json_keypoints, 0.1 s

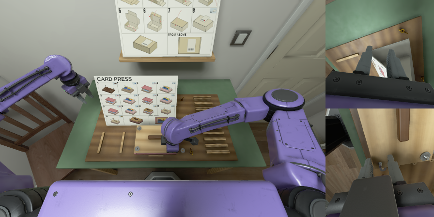R 289 -39 95, 1 1 -100, 100 1 1, 35. L 520 404 181, 0 0 -100, 87 -50 0, 34. Base. Head 0 57. Camera 120 0 703, 54 0 -84, 0 -100 0
{"right": {"points": [288.8, -39.4, 215.3, 262.0, -38.7, 95.2, 316.9, -38.4, 95.5]}, "left": {"points": [520.1, 404.1, 300.5, 543.4, 390.7, 180.6, 496.9, 417.2, 180.5]}, "base": [0.0, 0.0, 0.000], "head": [0.001, 1.000]}

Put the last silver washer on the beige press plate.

{"right": {"points": [288.3, -96.7, 189.1, 261.1, -96.9, 69.0, 316.0, -96.6, 69.1]}, "left": {"points": [520.0, 403.9, 300.7, 543.4, 390.6, 180.8, 496.9, 417.1, 180.7]}}
